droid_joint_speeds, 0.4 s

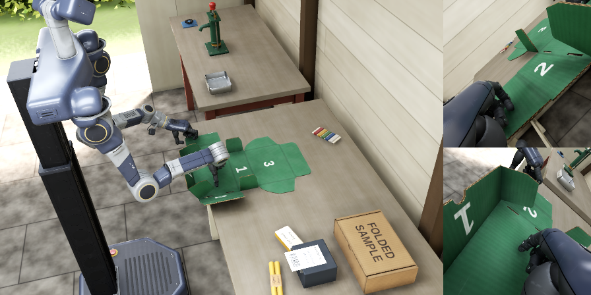R joints -2 22 -16 66 42 -76 -77, 453 -11 15, 1 1 -100, 4 100 1, 65, tips 17 -9 123, 15 98 125, 6 44 74, -10 40 66, -21 39 60. L joints 37 -15 2 88 62 -52 -87, 394 270 -9, 33 -10 -94, -90 26 -34, 29, tips 16 -17 107, 16 -77 107, 6 -44 74, -10 -40 66, -21 -39 60. Torso joints 662. Base. Camera 256 -1456 1314, 13 77 -62, 97 -22 -8

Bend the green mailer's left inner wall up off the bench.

[0.00, 0.00, 0.00, 0.00, 0.00, 0.00, 0.00, 0.36, 0.007, -0.001, 0.001, 0.000, 0.000, 0.000, 0.000, 0.000, 0.000, 0.000, 0.000, 0.000, 0.000, 0.000, 0.000, -0.05, 0.16, -0.07, -0.07, -0.10, 0.01, 0.13, 0.70, 0.000, 0.000, 0.000, 0.000, 0.000, 0.000, 0.000, 0.000, 0.000, 0.000, 0.000, 0.000, 0.000, 0.000, 0.000, 0.000, 0.000, 0.000, 0.000]
